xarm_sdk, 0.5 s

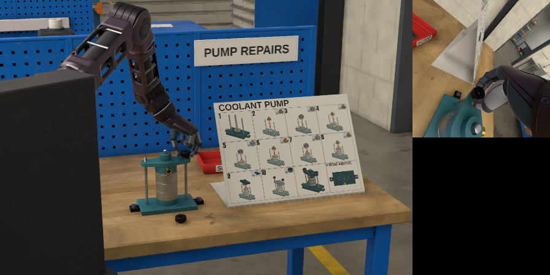R 192 -645 156, 0 0 -100, -71 -70 0, 23, tips 12 21 104, 20 56 105, 5 56 105, -8 35 48, -18 34 43. Base. Camera -1015 493 712, 67 -68 -30, -71 -70 0
arm.set_servo_cartesian([191.7, -644.7, 155.9, 179.8, -0.2, -45.6])
arm.set_gripper_position(239)
arm.move_thumb(11.9, 20.9, 104.0)
arm.move_index(20.3, 56.4, 105.0)
arm.move_middle(5.0, 56.0, 105.0)
arm.move_ring(-8.0, 34.7, 48.0)
arm.move_little(-18.1, 34.3, 43.4)
base.move(0.0, 0.0, 0.0)

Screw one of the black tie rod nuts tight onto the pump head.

arm.set_servo_cartesian([193.1, -645.3, 155.9, 180.2, -0.2, -54.8])
arm.set_gripper_position(311)
arm.move_thumb(11.5, 16.2, 104.1)
arm.move_index(20.3, 60.0, 105.1)
arm.move_middle(5.0, 59.4, 105.0)
arm.move_ring(-8.1, 34.4, 48.4)
arm.move_little(-18.2, 33.9, 43.9)
